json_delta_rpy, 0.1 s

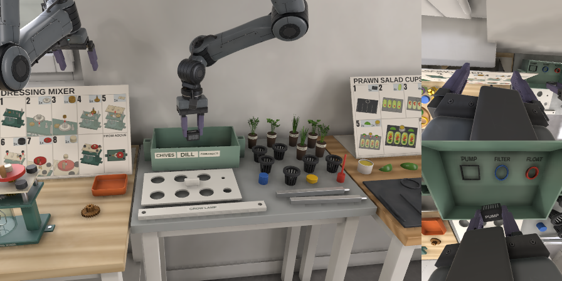R 296 -101 124, 0 0 -100, 27 -96 0, 43. L 356 270 332, 34 0 -94, 0 -100 0, 94. Base. Camera -758 -154 617, 89 -1 -45, 0 -100 1

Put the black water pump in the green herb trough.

{"right": {"position": {"x": 15.1, "y": 15.6, "z": -7.7}, "rotation": {"roll": 0.0, "pitch": 0.1, "yaw": -2.8}, "grip": 0.36}}
